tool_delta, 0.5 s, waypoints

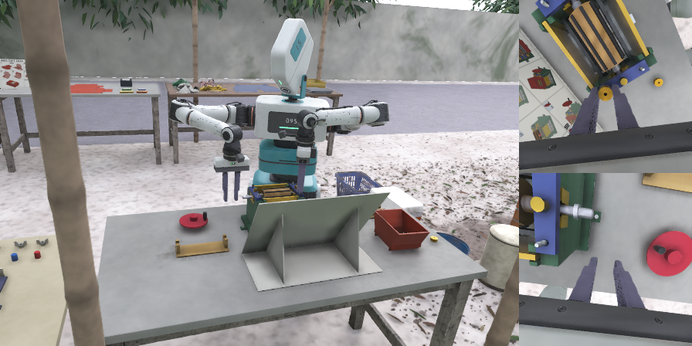R -78 649 1334, 0 100 0, -96 0 -29, 30. L 184 569 1289, 0 100 0, 14 0 99, 25. Base. Camera 748, 2 37 93, 100 -5 0

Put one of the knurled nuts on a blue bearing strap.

L499500505500501584476 B500500500
